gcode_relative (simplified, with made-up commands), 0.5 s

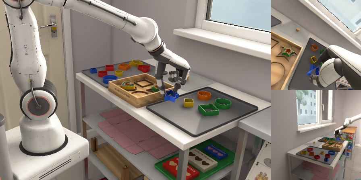R 491 -257 941, 1 -2 -100, 90 -43 2, 19, tips 21 38 177, 22 93 178, 9 63 92, -14 59 83, -31 59 75. Base. Camera -435 -804 1391, 72 57 -39, 63 -78 3

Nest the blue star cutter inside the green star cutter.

G91 G1 X65.7 Y88.1 Z0.0 A0.3 B-0.3 C19.3 S4.0
M100 (thumb) -0.8 -3.8 0.2
M100 (index) -0.7 3.2 0.4
M100 (middle) 0.1 -1.0 3.5
M100 (ring) 0.3 0.2 3.0
M100 (little) 0.8 -1.6 3.1
